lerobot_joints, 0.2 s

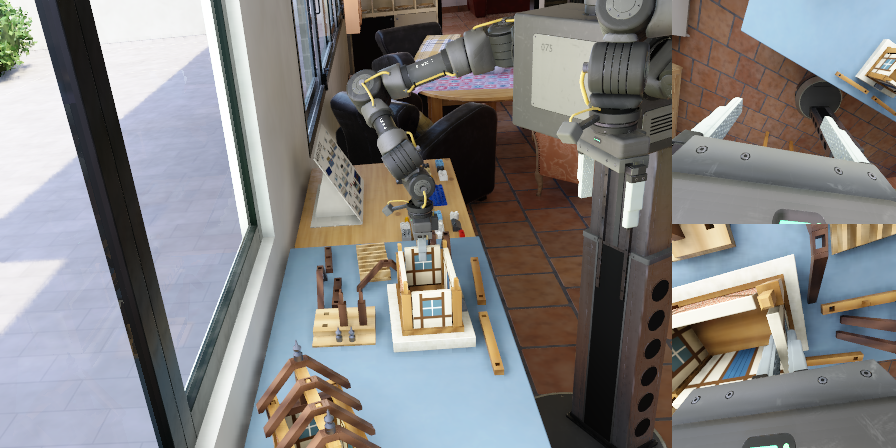R joints 73 38 -121 115 -55 -29 9, 353 -266 136, 0 0 -100, -47 -88 0, 11. L joints 143 51 -133 116 -78 28 131, 441 400 540, 0 0 -100, -26 -97 0, 110. Torso joints 926. Base. Camera 1198 1054 978, -38 -82 -42, -89 45 -10
{"right_j1.pos": 72.5, "right_j2.pos": 38.1, "right_j3.pos": -121.3, "right_j4.pos": 115.1, "right_j5.pos": -55.4, "right_j6.pos": -29.2, "right_j7.pos": 9.5, "right_grip.pos": 10, "left_j1.pos": 142.9, "left_j2.pos": 50.8, "left_j3.pos": -132.8, "left_j4.pos": 115.5, "left_j5.pos": -78.2, "left_j6.pos": 28.5, "left_j7.pos": 130.6, "left_grip.pos": 100, "t1.pos": 925.5, "forward.pos": 0.0, "left.pos": 0.0, "turn_left.pos": 0.0}

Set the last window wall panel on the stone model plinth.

{"right_j1.pos": 72.4, "right_j2.pos": 38.0, "right_j3.pos": -121.3, "right_j4.pos": 114.9, "right_j5.pos": -55.3, "right_j6.pos": -29.2, "right_j7.pos": 9.3, "right_grip.pos": 0, "left_j1.pos": 142.9, "left_j2.pos": 50.8, "left_j3.pos": -132.8, "left_j4.pos": 115.6, "left_j5.pos": -78.3, "left_j6.pos": 28.5, "left_j7.pos": 130.6, "left_grip.pos": 100, "t1.pos": 925.5, "forward.pos": 0.0, "left.pos": 0.0, "turn_left.pos": 0.0}
